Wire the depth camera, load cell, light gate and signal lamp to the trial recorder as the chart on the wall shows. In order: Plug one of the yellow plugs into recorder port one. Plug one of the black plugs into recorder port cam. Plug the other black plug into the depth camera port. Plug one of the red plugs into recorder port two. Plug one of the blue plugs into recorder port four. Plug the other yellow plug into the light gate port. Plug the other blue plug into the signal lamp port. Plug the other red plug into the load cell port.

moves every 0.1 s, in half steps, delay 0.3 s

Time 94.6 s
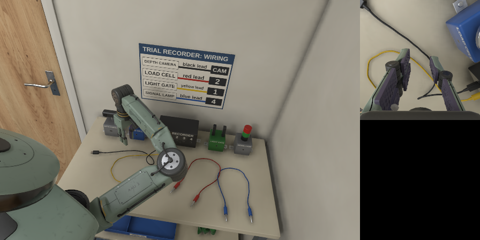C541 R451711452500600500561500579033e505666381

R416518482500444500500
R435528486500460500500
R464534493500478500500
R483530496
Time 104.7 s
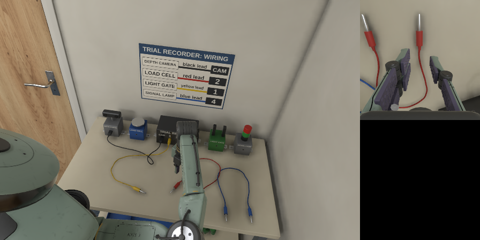C541 R516717409499600500419499559033e515673321

hold
R497504497
R492516491
R486528485
R485538484
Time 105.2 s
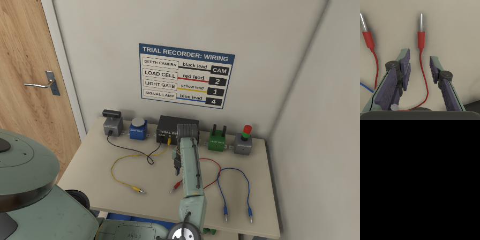C541 R516719409500600500419500559033e516675320

R486538485500502500489
R492534491e499510487
R497522497500500500500
R500510500
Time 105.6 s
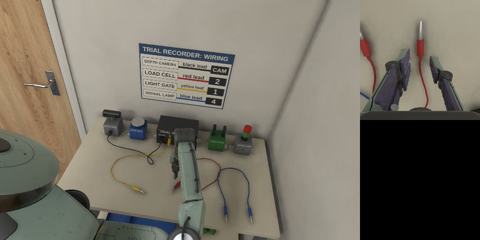C541 R514724407500600500419500559033e516678318

hold
hold
R500500500500500500478
hold
